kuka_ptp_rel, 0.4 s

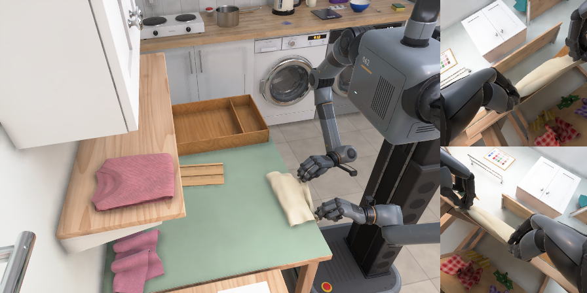R joints 3 45 -95 88 -101 -83 137, 251 -73 802, 78 24 -57, 55 17 82, 0, tips 16 44 121, 24 56 124, 6 56 124, -13 52 121. L joints -31 40 -49 93 -133 -59 152, 266 109 810, 80 -18 -57, -56 12 -82, 0, tips 17 -48 121, 24 -56 125, 6 -48 122, -13 -42 57. Torso joints 738. Base. Camera 681 720 1699, -9 -76 -64, -99 16 -5

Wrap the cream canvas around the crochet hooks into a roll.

R: PTP_REL {A1 -0.37, A2 -0.49, A3 -0.15, A4 -0.91, A5 -0.44, A6 -0.58, A7 0.58}
R: GRIP(17.1)
R: SET_thumb({thumb_x -1.0, thumb_y -21.3, thumb_z 5.5})
R: SET_index({index_x 1.0, index_y 12.0, index_z 3.0})
R: SET_middle({middle_x 0.0, middle_y 8.0, middle_z 2.0})
R: SET_ring({ring_x -1.0, ring_y 8.0, ring_z -0.1})
L: PTP_REL {A1 -0.51, A2 -0.41, A3 0.24, A4 -0.56, A5 -0.89, A6 -0.34, A7 0.54}
L: GRIP(13.7)
L: SET_thumb({thumb_x -1.1, thumb_y 19.1, thumb_z 4.7})
L: SET_index({index_x 1.1, index_y -11.7, index_z 2.7})
L: SET_middle({middle_x 0.0, middle_y -12.4, middle_z 2.5})
L: SET_ring({ring_x 0.2, ring_y 1.4, ring_z 6.4})
